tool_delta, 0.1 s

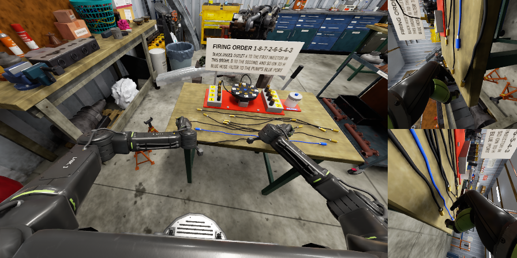R 461 530 375, 73 65 -21, 31 -3 95, 14, tips 15 26 124, 15 68 125, 6 43 74, -10 41 66, -22 39 59. L -91 531 453, -66 64 39, -49 3 -87, 14, tips 15 -27 124, 15 -67 126, 6 -43 75, -9 -40 66, -21 -39 60. Base. Head 3 49. Camera 569, 0 76 65, 100 0 0

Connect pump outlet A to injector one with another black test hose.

R510500507500500500501t500500500i500500500m500500500r500500500l500500500 L508499509t500500500i500499500m500500500r500500499l500500500 B500500500 E499500
